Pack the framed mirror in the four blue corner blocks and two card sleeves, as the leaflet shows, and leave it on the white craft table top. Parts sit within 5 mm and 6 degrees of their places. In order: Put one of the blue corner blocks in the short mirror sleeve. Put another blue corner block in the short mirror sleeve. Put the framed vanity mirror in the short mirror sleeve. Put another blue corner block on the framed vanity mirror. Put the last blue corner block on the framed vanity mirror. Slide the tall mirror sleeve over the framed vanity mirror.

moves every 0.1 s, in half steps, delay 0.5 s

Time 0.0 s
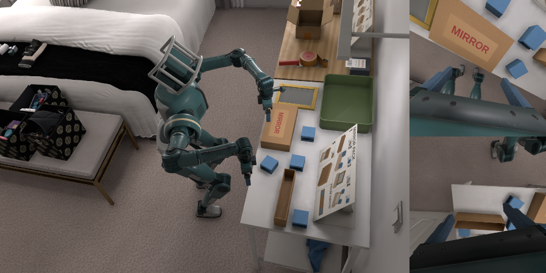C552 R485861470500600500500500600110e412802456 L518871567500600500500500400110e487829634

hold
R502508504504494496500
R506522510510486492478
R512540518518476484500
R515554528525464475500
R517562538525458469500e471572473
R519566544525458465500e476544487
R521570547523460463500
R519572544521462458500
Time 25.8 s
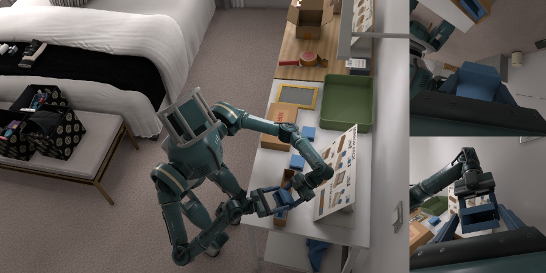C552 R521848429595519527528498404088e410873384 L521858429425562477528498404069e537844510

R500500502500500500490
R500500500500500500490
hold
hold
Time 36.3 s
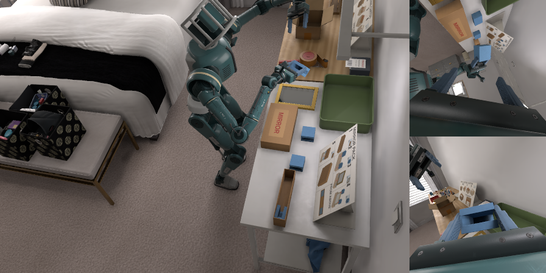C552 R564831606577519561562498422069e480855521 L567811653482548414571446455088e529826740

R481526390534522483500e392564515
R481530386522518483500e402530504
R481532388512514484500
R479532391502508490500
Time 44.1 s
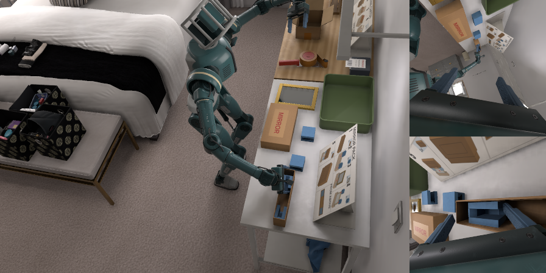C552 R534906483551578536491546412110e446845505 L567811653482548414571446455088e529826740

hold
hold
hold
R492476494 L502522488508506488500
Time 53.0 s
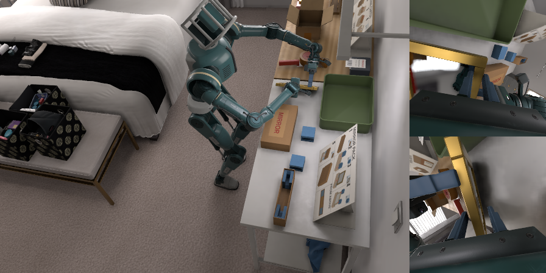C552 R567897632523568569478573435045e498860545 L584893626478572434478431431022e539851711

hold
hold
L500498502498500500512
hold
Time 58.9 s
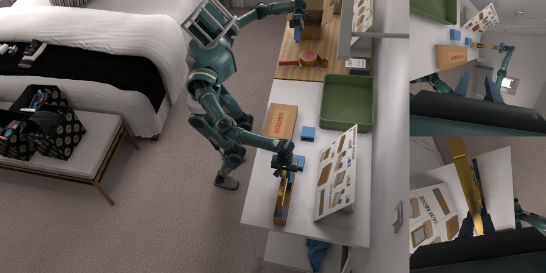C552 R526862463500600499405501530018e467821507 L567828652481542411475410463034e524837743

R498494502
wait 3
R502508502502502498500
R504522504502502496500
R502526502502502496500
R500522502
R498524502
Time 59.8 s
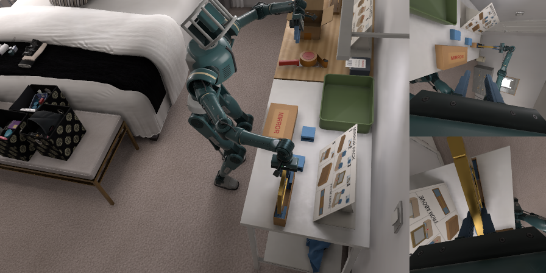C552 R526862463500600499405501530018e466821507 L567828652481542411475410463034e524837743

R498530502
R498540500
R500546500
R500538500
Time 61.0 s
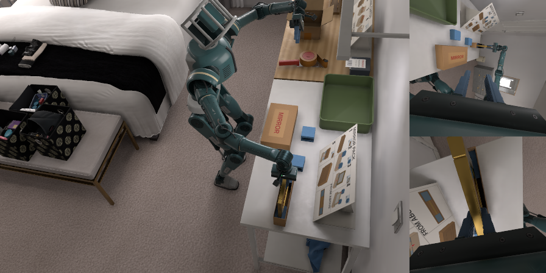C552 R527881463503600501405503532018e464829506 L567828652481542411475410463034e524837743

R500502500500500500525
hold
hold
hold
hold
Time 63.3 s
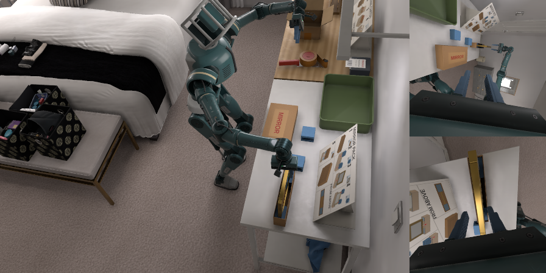C552 R528863464506600495402507517043e461822505 L567828652481542411475410463034e524837743

R533504547486440502500
R537514553488438504500
R539524557490440504500
R542538565492440506500
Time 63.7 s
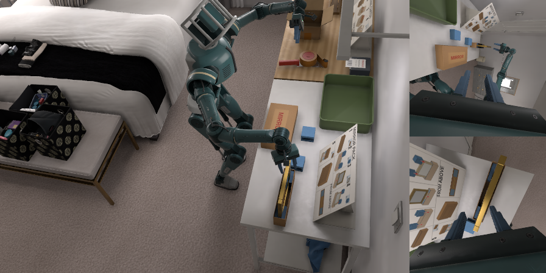C552 R532857469516598485405511471058e456821503 L567828652481542411475410463034e524837743

R546552571494440508500
R546566573500450510500
R542578573504464512500e552518517
R536586567508480514500e554518521
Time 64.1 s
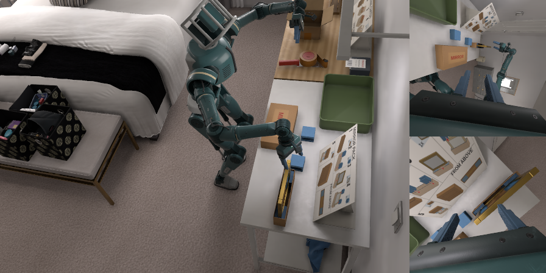C552 R540858479523596483429504430088e456822503 L567828652481542411475410463034e524837743

R531592561512494516500
R523598549512504518500
R517600540512508520500
R507584524510510518500
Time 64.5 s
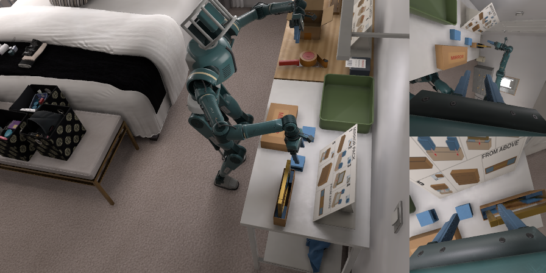C552 R551871496522597489468497405088e466826507 L567828652481542411475410463034e524836743

R502560512506510512500
R500536504502506506500
R500516502500504504500
hold
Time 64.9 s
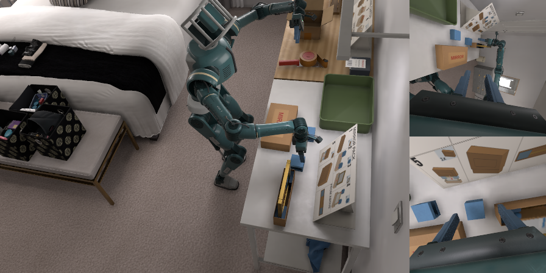C552 R557889508512599497472500404088e476831511 L567828652481542411475410463034e524837743

R500500500500500500500
R500500498
hold
hold
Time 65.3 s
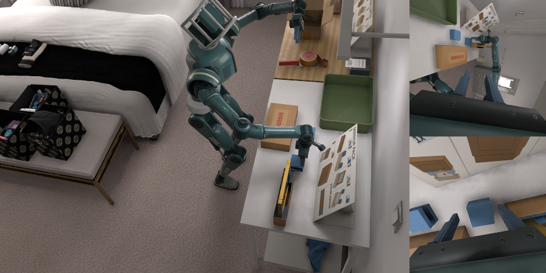C552 R558903511501600502466502406088e485837518 L567828652481542411475410463034e524837743

hold
R498518498
R496538496498500500500
R498544496
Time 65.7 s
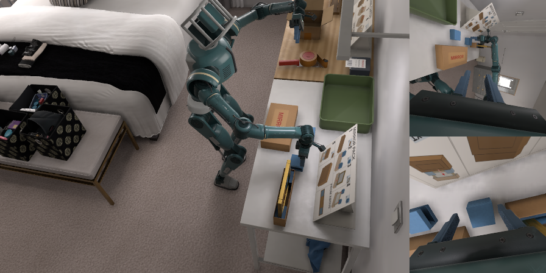C552 R558904511501600502466502406088e485837518 L567828652481542411475410463034e524837743

R500540498
R500536500
R498538500
R500536500
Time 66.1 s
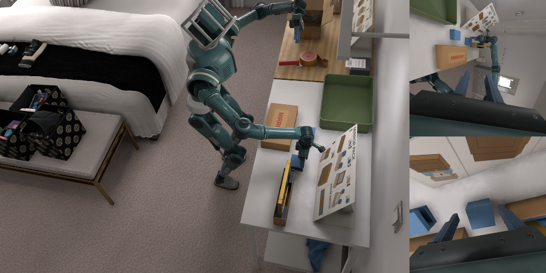C552 R558906511500600501465501406088e485838518 L567828652481542411475410463034e524837743

R500532502
R500518502
hold
hold
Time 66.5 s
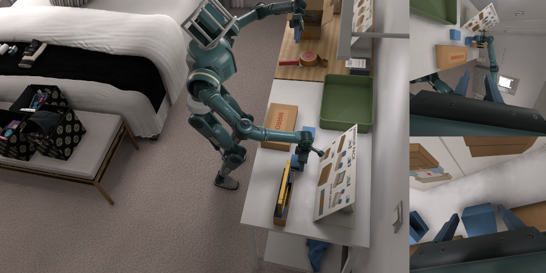C552 R558915510500600501465501406088e486842520 L567828652481542411475410463034e524837743

R500500500500500500460
R500500500500500500460
R500500500500500500460
R500500500500500500460
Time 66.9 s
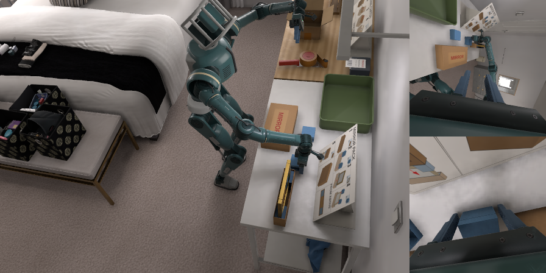C552 R558921510501600501466501406088e487845522 L567828652481542411475410463034e524837743

R500500500500500500460
R500500500500500500490
R500500500500500500490
R500500500500500500490
hold
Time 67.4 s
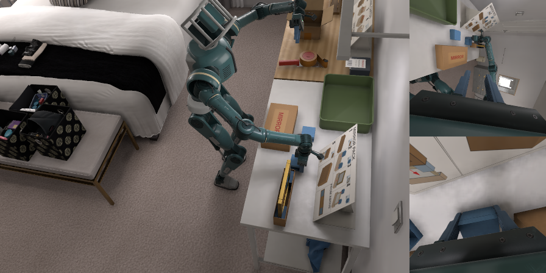C552 R558921510501600500465501406070e487845522 L567828652481542411475410463034e524837743

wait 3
R500472500
R500438500500498498500
R500408496498496494500
R500390496498490492500
R500380492494484484500
R498378488491480478500
R494378486489480474500
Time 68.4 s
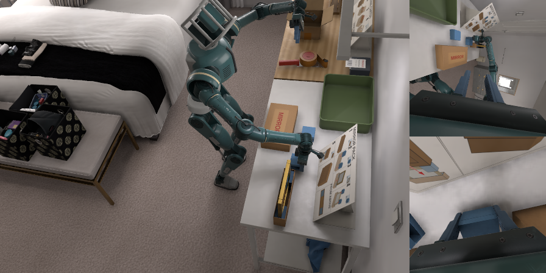C552 R558916510501600500466501406070e486844521 L567828652481542411475410463034e524837743

R490380484487482472500
R488382480487484472500
R485382478491486470500
R483386476495484460500
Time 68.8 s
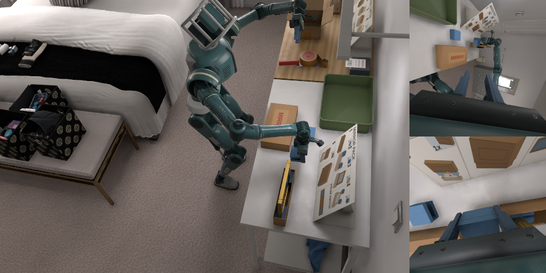C552 R558892509511599497475500403070e479834513 L567828652481541411475410464034e524837743

R481390474499478448500e396486478
R479402473499478440500
R479414473499480436500
R479432475498484436500
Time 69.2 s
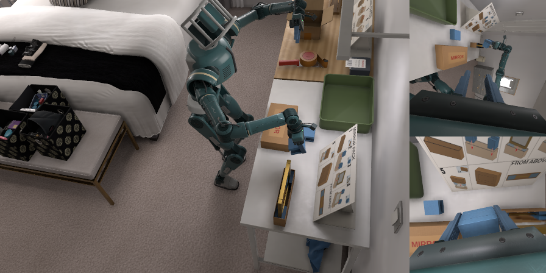C552 R555865505533594490487494401070e465825506 L567828652481541411475410464034e524837743

R477442475496488436500
R475456477496492436500
R476470479495496438500
R482486482497502456500
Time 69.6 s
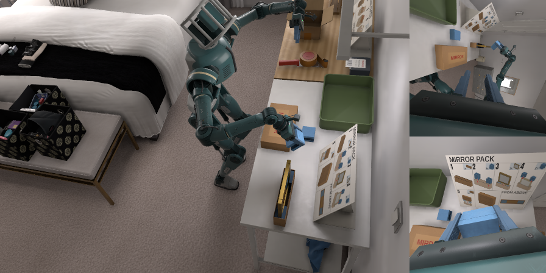C552 R550842500569572496500494400070e443822502 L567828652481541411475410464034e524836743

R490500486501506476500e478506505
R494506494500506486500e490512504 Le500506498
R494506494500506488500
R492504492500506488500
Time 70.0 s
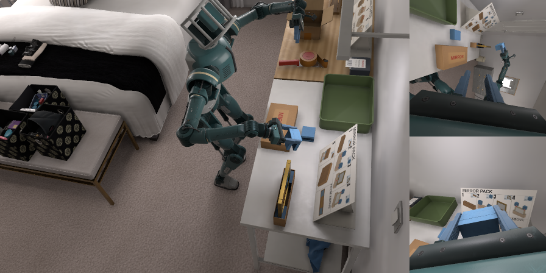C552 R544830495595531500504489401070e421822504 L567828652481541411475410463034e524836743

R492510490500506488500e490518504 Le500498500
R492508492500506488500e492532504 Le500496500
R492506492500506488500e492536506
R490508492500506488500e490540508
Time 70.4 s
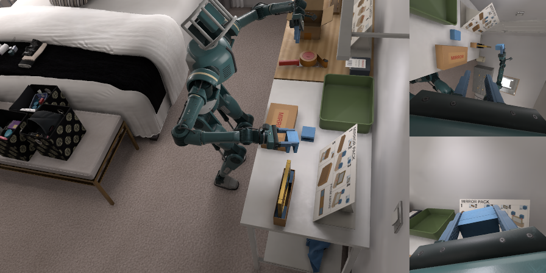C552 R542830492599513496497488401070e414823506 L567828652481542411475410463034e524837743

R492528492504512488500e492530506
R492566490510524488500e504496498
R488594486512530494500e514472490 L500502500
R490586492512520500500e522472489
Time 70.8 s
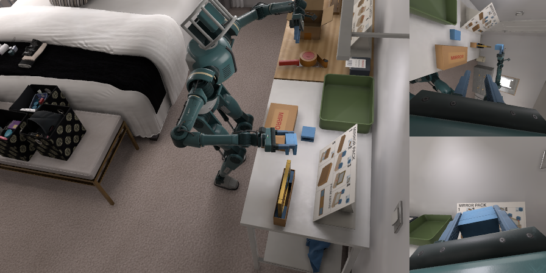C552 R540832490600504491492489401070e412826506 L567828652481542411475410463034e524837743

R496560496510508504500
R500532498506504504500
R500514498
hold
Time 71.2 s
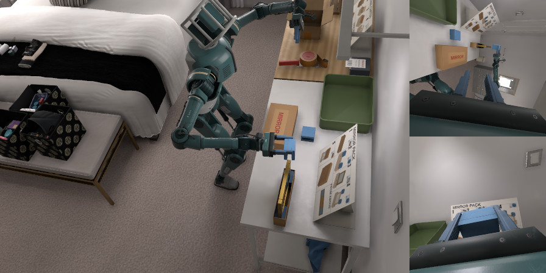C552 R538845487597496475475497403070e412829506 L567828652481542411475410463034e524837743

hold
hold
R502512500502502500500
R502526498502506500500
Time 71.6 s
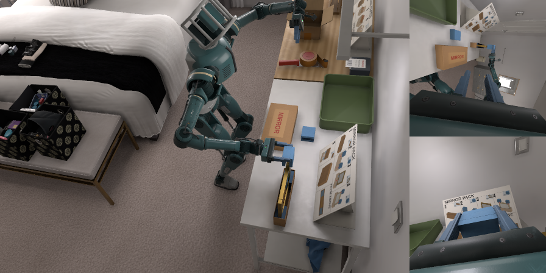C552 R537854486596500470470501404070e415827505 L567828652481542411475410463034e524837743

R502532498
R500534498
R498540500
R498544498502500500500
R500542498
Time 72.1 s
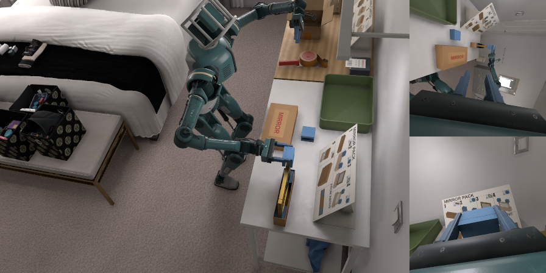C552 R537855486595500470470501405070e416827505 L567828652481542411475410463034e524837743

R500536498
R498524500
R500512500e506504500
R500504500e500504500
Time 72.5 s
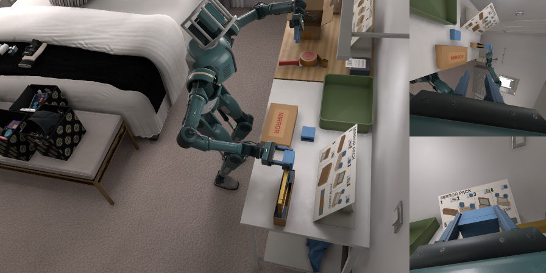C552 R537864486595500468468502405070e422826503 L567828652481542411475410463034e524837743

Re498502500
hold
hold
R500500500500500500513
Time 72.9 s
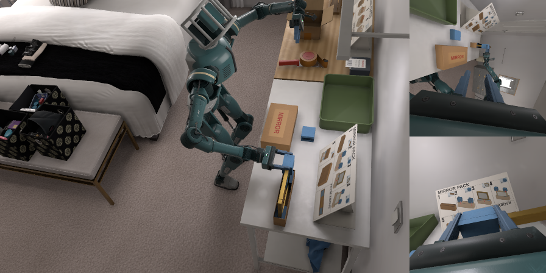C552 R537870486595500468468502405070e425826503 L567828652481542411475410463034e524837743

hold
hold
hold
hold
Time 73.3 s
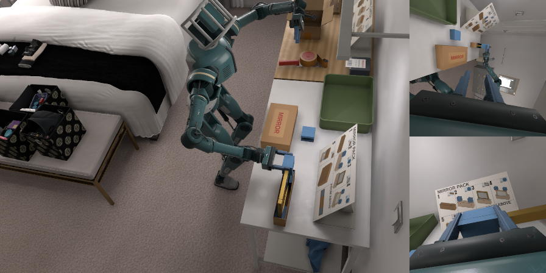C552 R537871486595500468468502405070e425826503 L567828652481542411475410463034e524837743

hold
R482482506
R462460513502500500500
R451440525504502504500e411500524
R457434533504502510500e417492528
R481450542506500518500e452482519 Le500498502
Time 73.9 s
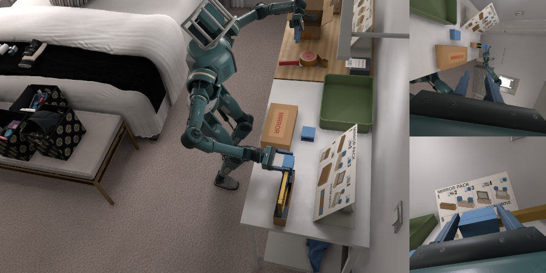C552 R537871486595500468468502405083e425826503 L567828652481542411475410463034e524837743

R503472548507498524500e488476504 Le500498502
R515484550507498528500e508472496 Le500500500
R515482548507500528506e518472492 Le500500500
R521492558509500530500e536482487 Le500502500
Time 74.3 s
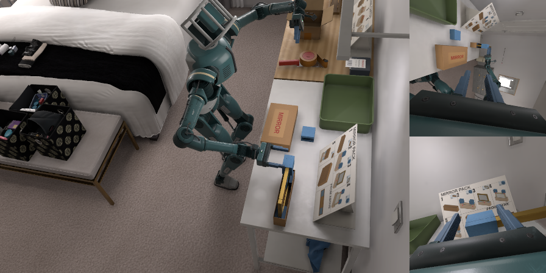C552 R530863489594502467467503406083e413827506 L567828652481541411475410463034e524837743

R530506567511500534500
R536514575513500538500
R542524585515500544500
R548538597515500548500
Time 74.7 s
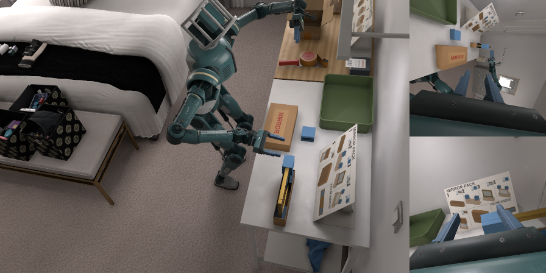C552 R529855500592523468467502406083e408820508 L567828652481541411475410464034e524836744

R550550603515498548500
R548556599515498548500 L502500500498500500500
R546564595513498546500
R544570593513500544500
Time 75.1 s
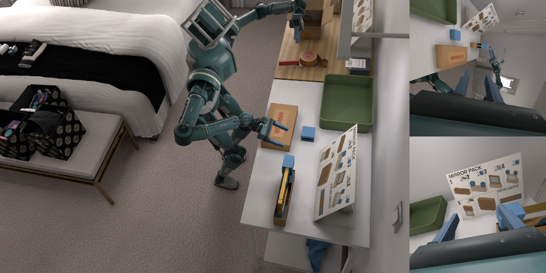C552 R535856513584546471466501406089e419822504 L567828652481542411475410463034e524837743

R542578587513500542500
R540586579513498540500
R534594567511498534500
R531598557509500528500
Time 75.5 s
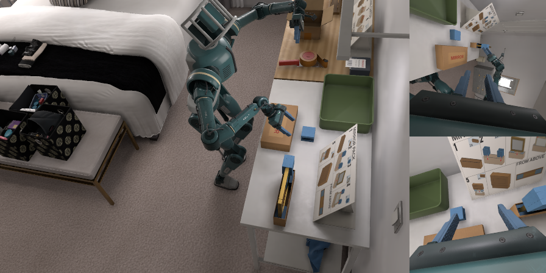C552 R547868537558579480468500405089e459836505 L567828652481541411475410464034e524837743

R523584537506500516500
R516566518502500506500
R510538504 L498500500
R504518500
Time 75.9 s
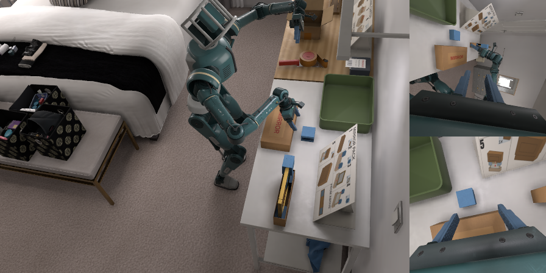C552 R555883553534593488469499405089e478842515 L567828652481541411475410464034e524837744

hold
hold
R500500500
hold
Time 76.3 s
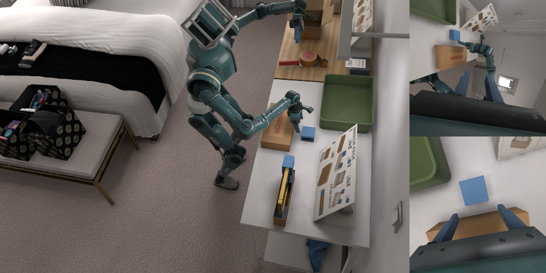C552 R561901562519598492469498405089e488849525 L567828652481541411475410464034e524837744

hold
R504518498
R508538496502498500500
R508546496
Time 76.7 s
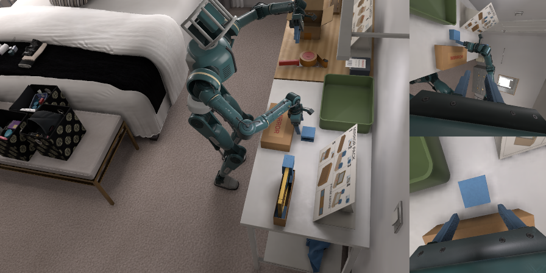C552 R561904562520598492469499405089e488850525 L567828652481541411475410464034e524837744

R508542496500498498500
R508536496
R506536498
R506536498
R506532498
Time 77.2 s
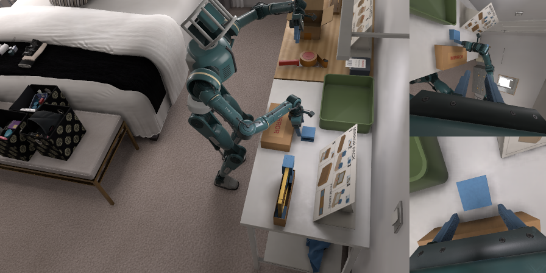C552 R563909562520598493470499405089e488852526 L567828652481541411475410464034e524837744

R504518500
R502504500
R500500500
R500500500500500500460
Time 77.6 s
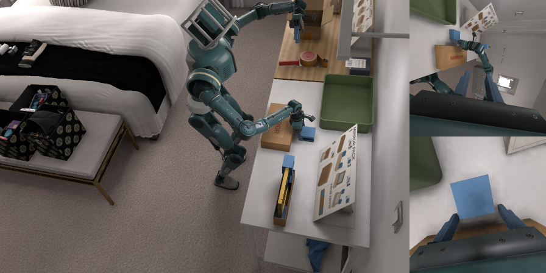C552 R564918561521598493470499405089e488855528 L567828652481541411475410464034e524837744

R500500500500500500460
R500500500500500500460
R500500500500500500460
R500500500500500500460
R500500500500500500490
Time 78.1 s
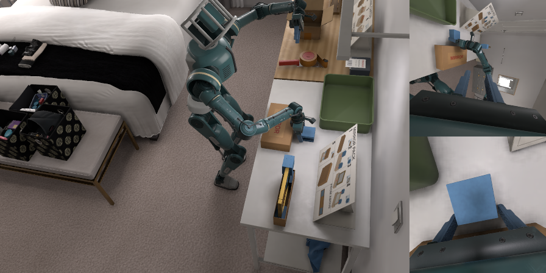C552 R565921561521598493470499405088e488857530 L567828652481541411475410464034e524837744

R500500500500500500490
R500500500500500500490
hold
hold
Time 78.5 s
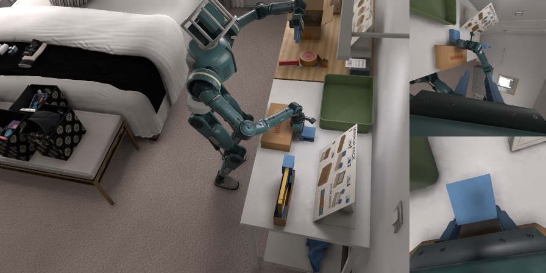C552 R565921561521598493470499405070e488857530 L567828652481541411475410464034e524837744

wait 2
R502472498
R504442496500502498500
R510414490502506490500e495464474
R516398482506510482500e487458466
R525390471511518470500
R527396463513526460500
R527406461517532454500
R523418461519536452500
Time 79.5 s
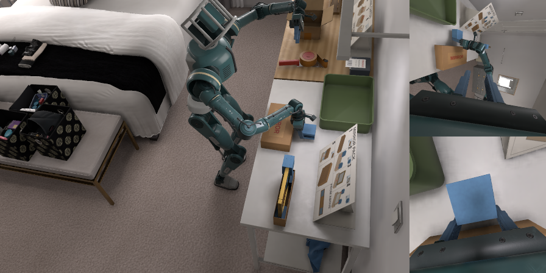C552 R566913560522597493469500405070e489854528 L567828652481541411475410464034e524837744

R519428462521538452500
R515434462523536453500
R513438460525534453500
R509438458527534453500
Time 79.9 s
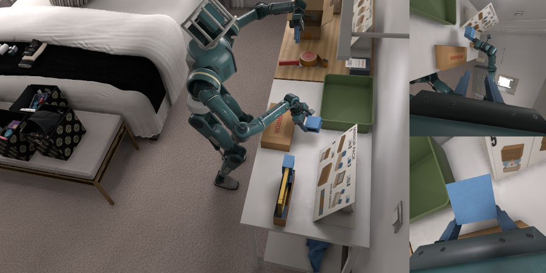C552 R571887553549587495455521413070e480847518 L567828652481541411475410464034e524837744

R507430450531532453500
R503424442535530455500
R499424436537526457500
R494426432539522455500
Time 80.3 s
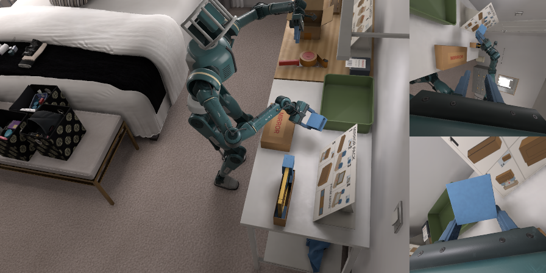C552 R575872544575565491447553434070e469848512 L567828652481541411475410464034e524837744

R488428426543516455500
R484430422545512455500
R480432418545510457500
R476434413547506459500
